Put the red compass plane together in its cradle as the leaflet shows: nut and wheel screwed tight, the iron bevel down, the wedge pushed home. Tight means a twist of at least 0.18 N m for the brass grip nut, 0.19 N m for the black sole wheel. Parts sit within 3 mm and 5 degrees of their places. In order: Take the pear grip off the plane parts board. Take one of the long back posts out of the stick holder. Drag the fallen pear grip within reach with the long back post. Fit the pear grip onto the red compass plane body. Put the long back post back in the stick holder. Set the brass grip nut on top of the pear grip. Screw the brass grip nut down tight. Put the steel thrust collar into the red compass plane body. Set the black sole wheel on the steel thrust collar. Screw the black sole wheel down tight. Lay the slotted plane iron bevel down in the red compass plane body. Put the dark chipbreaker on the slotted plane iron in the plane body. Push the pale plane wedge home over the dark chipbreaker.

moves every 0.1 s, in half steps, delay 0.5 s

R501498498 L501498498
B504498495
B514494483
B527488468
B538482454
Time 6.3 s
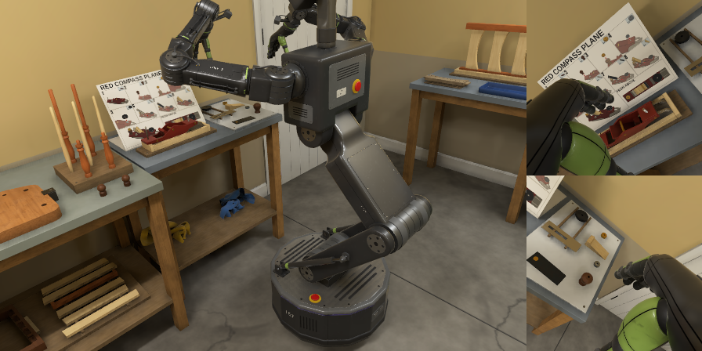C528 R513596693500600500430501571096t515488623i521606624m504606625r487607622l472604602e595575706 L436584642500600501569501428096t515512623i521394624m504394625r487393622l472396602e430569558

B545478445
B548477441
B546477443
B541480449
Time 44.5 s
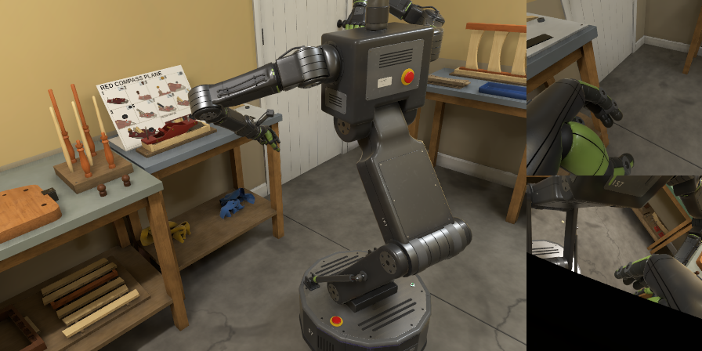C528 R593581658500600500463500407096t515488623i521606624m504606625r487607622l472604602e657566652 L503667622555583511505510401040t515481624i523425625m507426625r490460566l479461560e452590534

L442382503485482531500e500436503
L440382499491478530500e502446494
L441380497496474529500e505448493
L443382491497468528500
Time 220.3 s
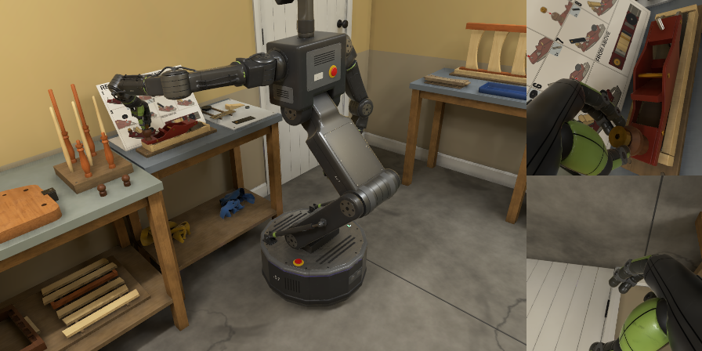C528 R577753732489496599480598502070t515505624i524589625m506590626r490540566l478539560e605660694 L370641632500600500491500400018t514471624i523437625m505438625r489458556l478458551e426585568

L502498501t502486496m501505499r500499500
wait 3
L502496501t501491498i499504499m500503499
L503494500500492500500t500499500i500501500m500501500
L503494500500460500500t500502500i500498500m500498500
L504496501499428502500t500504500i500496500m500496500
L504498501499418502500t501507500i500493500m500492500r500501501l500501501
L500498503499420502500t501506500m500493499r500500503
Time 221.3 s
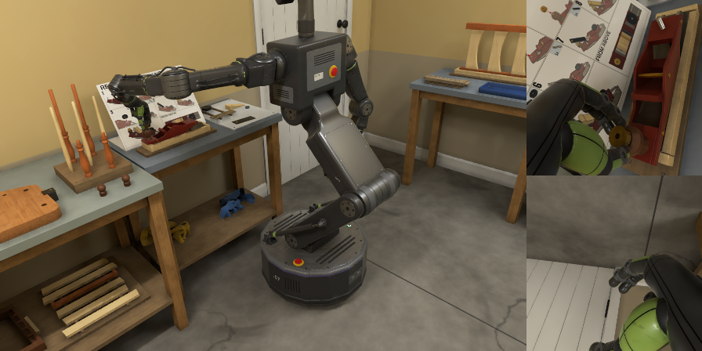C528 R577753732489496599479598502070t515505624i524589625m506590626r490540566l478539560e605660694 L370642632500600500491500400019t515471624i524437625m506437626r490457556l478458551e426585568

L499498504499424502500t500503500m500496499r500501504l501502505
L501498506500424503500r500501503l501501504
L502498504500424503500t500499500r500502506l501502504
L500498503499420502500l500501505
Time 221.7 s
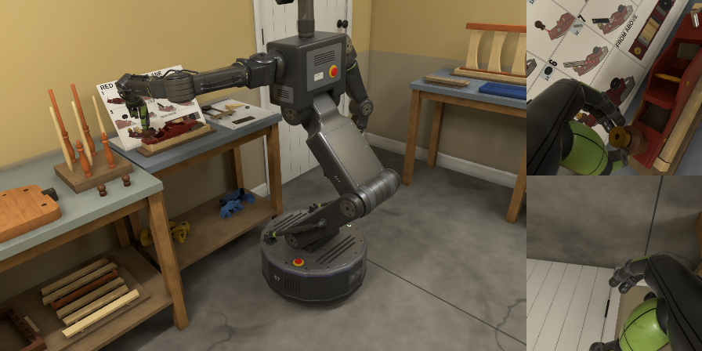C528 R577753732489496599479598502070t515505624i524589625m506590626r490540566l478539560e605660694 L370641632500600499534499406027t514475625i524432626m506433626r490457556l478458551e431587560

L498498503500416500500r500501504
L499500504499412502500m500501500r500500502
L499500504499408502500r500500502
L499500504499402502500e460478567
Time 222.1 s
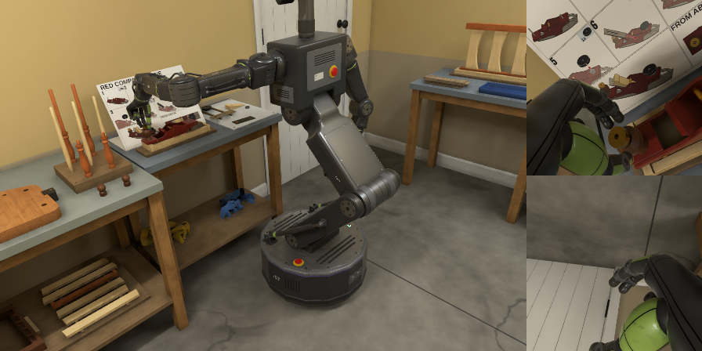C528 R577753732489496599479598502070t515505624i524589625m506590626r490540566l478539560e605660694 L370641632500600500575500433034t515478625i524429626m506429625r490458560l478460555e434588556

L499500502499402502500
L499498502497402500500
L500500503497400500500e463484594
L502500504497402500500i500501500
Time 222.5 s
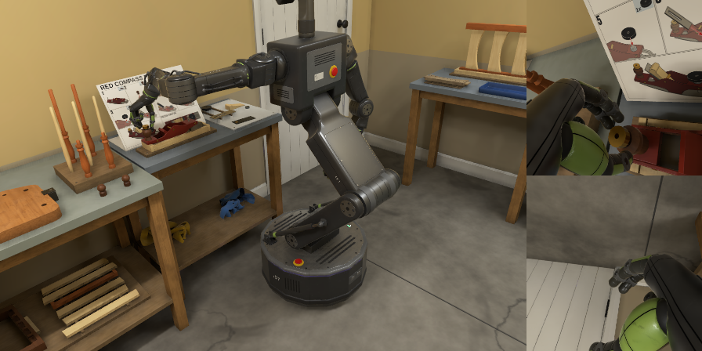C528 R577753732489496599479598502070t515505624i524589625m506590626r490540566l478539560e605660694 L371641633500600500600500500033t515477625i524429626m506429625r490459565l478461559e429586564

L502496501498402499500
L502498501498402499500
L500500503498402499500e486500581
L502500504498422499500e492492566
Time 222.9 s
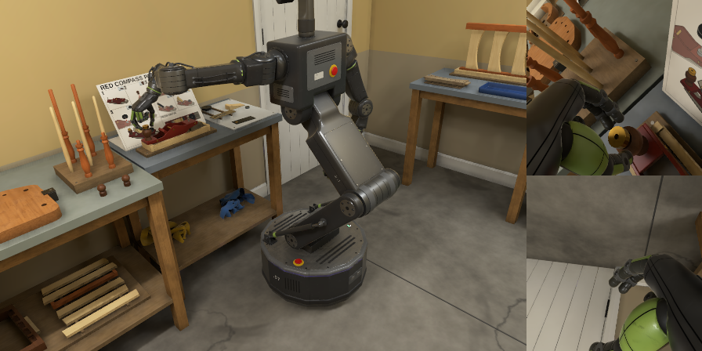C528 R577753732489496599479598502070t515505624i524589625m506590626r490540566l478539560e605659694 L370642633500600501580500560033t515477625i524429626m506429625r490459566l478461559e422583576

L500496503499460502500
hold
hold
hold
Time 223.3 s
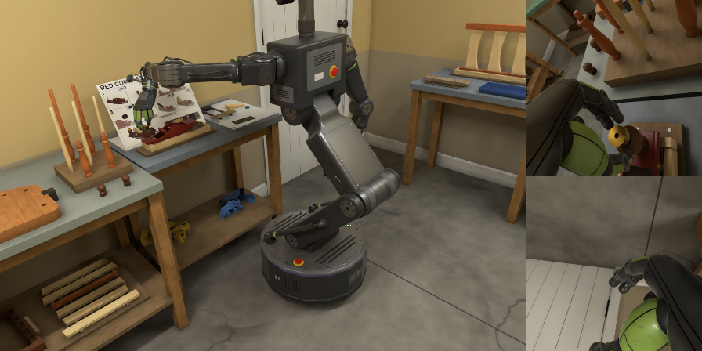C528 R577753732489496599480598502070t515505624i524589625m506590626r490540566l478539560e606660694 L370642633500600500518500598032t515477625i524430626m506429625r490459566l478461560e417582594

L503498500t500494500i500507500m500505500
L504498498500502500500
Li500507499
L502498501500502500500t500495500i500502499m500505500
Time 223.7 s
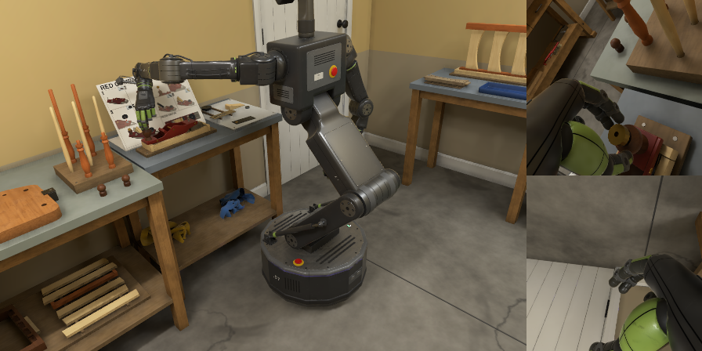C528 R577753732489496599479598502070t515505624i524589625m506590626r490540566l478539560e605660694 L370642633500600499491501600032t515477625i524430626m506429625r490459566l478461560e416582602

Lt500498500m500505500
L502498501500502500500t500500499
Lt500496499i499503499m500501499
L502498501500510500500t501490497i499506498m500503498r500500498l501499498
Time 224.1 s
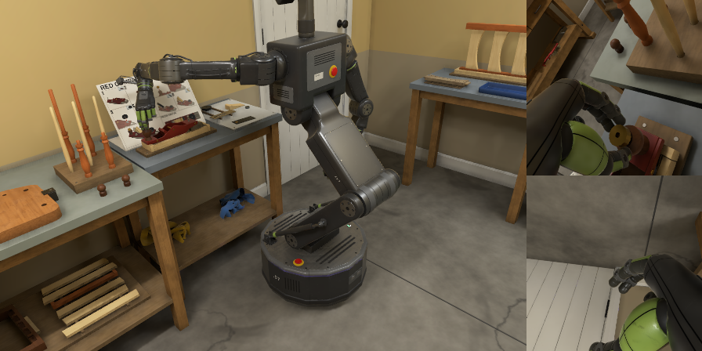C528 R577753732489496599480598502070t515505624i524589625m506590626r490540566l478539560e606660694 L370642633500600499492501600023t515472625i524434626m506434625r490459566l478461560e416582602

L502496501500542500500t501488497i499506499r500500497l501499497
L502496501501576498500e507486449
L502496501501594498500i499506499m500504499r500500497l501500497
L500496500500596500500i499507498m500505498r500500497
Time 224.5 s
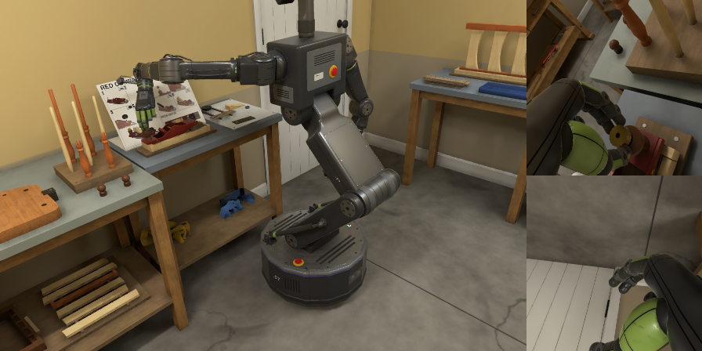C528 R577753732489496599480598502070t515505624i524589625m506590626r490540566l478539560e606660694 L370642632500600500493500600021t515472625i524435625m506437626r490459566l478461560e416581601

L500496500500596500500t501489497i499508498l501500498
L502496501501596498500t501487497m500506498r500500497l500500498
L500496503501596498500t501486496i499508498l500500498
L500496503501596498500r500499497l500500498
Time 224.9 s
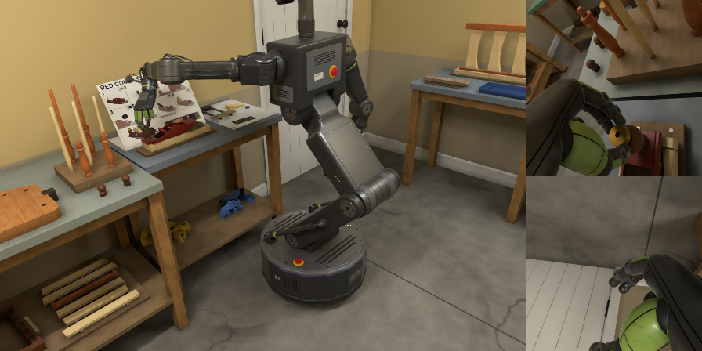C528 R577753732489496599480598502070t515505624i524589625m506590626r490540566l478539560e605660694 L371642633500600500533500595019t515470624i524435626m506436625r490459563l479460557e417580595

L500496503501596498500r500499497l500499498
L502496504501596498500
L502496504501592498500
L502496504501586498500t501487496m499506497r500499499l500499499
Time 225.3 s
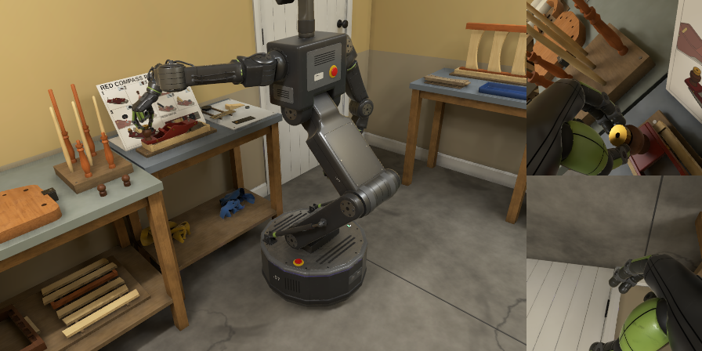C528 R577753732489496599480598502070t515505624i524589625m506590626r490540566l478539560e606660694 L370642632500600500588500548018t515470624i524435626m507437625r490460560l479460554e421581577

L502496504501582498500
L503496502501578498500
L503496502501576498500
L500496503501576498500
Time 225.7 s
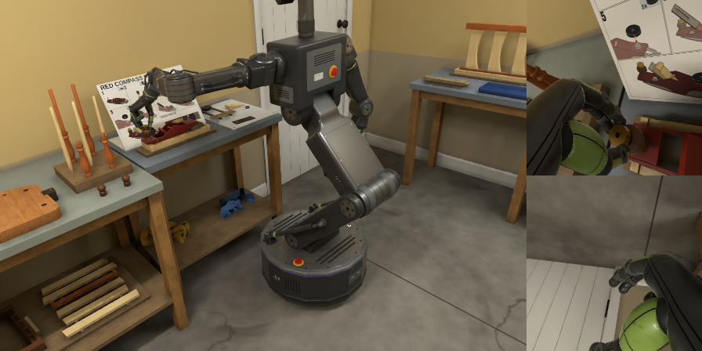C528 R577753732489496599479598502070t515505624i524589625m506590626r490540566l478539560e605660694 L370641632500600499598499479018t515469624i524435626m507436625r490459557l478460552e430586562

L500496503501578498500
L503496502501582498500e473486537
L502494501501586498500
Re498498499 L500494503503572500500e468482551
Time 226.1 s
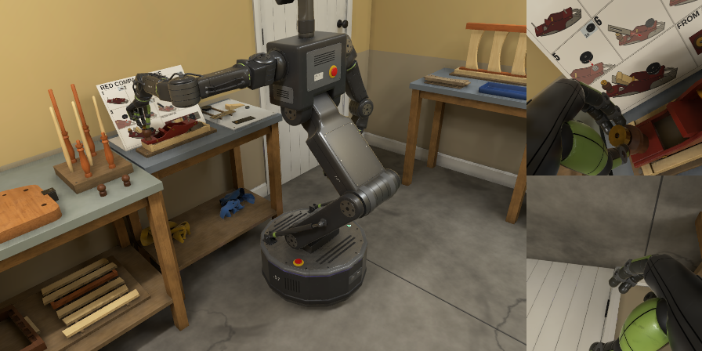C528 R577753732489496599479598502070t515505624i524589625m506590626r490540566l478539560e605660694 L370641632500600499568499427018t515469624i524436626m505437625r490458557l478459551e434588557

L502494504502538501500
hold
hold
hold
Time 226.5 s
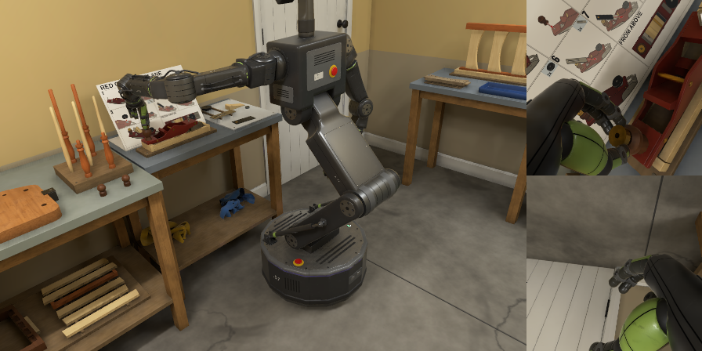C528 R577753732489496599479598502070t515505624i524589625m506590626r490540566l478539560e605659694 L370641632500600499516499401018t515469624i524436626m505437625r490458557l478459551e430586562

hold
Lt500493498i499504499m500503499
L502494501500492500500t500499500i500501500m500501500
L502496501500462500500t500502500i500498500m500498500
